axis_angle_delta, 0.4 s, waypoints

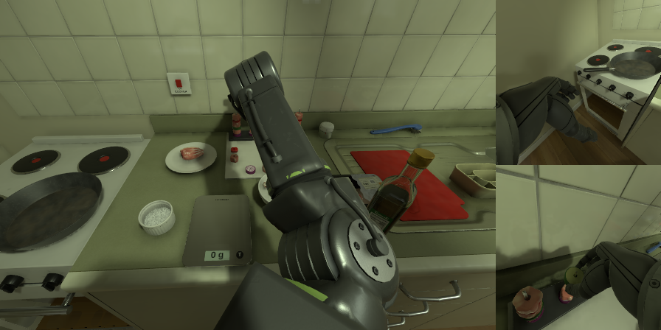R 496 -757 131, 39 -9 -91, -24 -97 0, 19, tips 12 16 104, 13 59 105, 5 37 53, -8 35 48, -18 35 43. L 459 294 211, 9 -46 -88, -98 -18 0, 72, tips 13 3 104, 18 -82 105, 4 -82 105, -11 -82 102, -23 -83 89. Base. Head -58 40. Camera 98 -72 497, 41 -65 -64, -85 -53 0

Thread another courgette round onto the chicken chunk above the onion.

right position: 0.0 0.0 -6.3; rotation: 0.08 -0.99 -0.12 0.1; gripper: 0.4; thumb: 0.0 1.3 -0.3; index: 0.1 -1.2 -0.3; middle: 0.0 0.0 0.0; ring: 0.0 0.0 0.0; little: 0.1 -0.1 0.1
left position: 0.0 0.0 0.0; index: 0.0 0.0 0.0; middle: 0.0 -0.1 0.0; little: 0.0 0.0 0.0
base: 0.0 0.0 0.0
head: 0.1 0.0
